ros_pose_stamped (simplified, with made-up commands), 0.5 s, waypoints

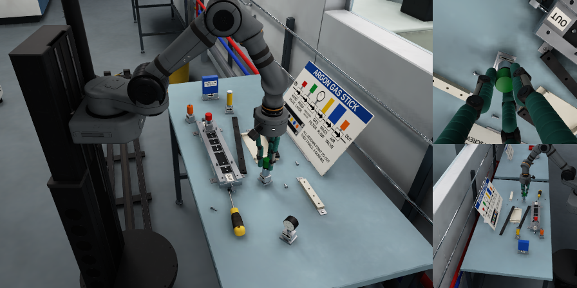R 564 -67 91, 0 0 -100, -100 -1 0, 26. Base. Camera 404 -993 846, -1 81 -59, 100 1 0
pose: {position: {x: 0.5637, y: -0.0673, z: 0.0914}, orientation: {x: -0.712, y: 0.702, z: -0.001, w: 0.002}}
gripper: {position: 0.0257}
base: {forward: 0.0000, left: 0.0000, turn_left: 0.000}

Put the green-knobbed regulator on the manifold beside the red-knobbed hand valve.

pose: {position: {x: 0.4933, y: 0.0232, z: 0.1285}, orientation: {x: -0.678, y: 0.735, z: -0.006, w: 0.014}}
gripper: {position: 0.0000}
base: {forward: 0.0000, left: 0.0001, turn_left: 0.000}
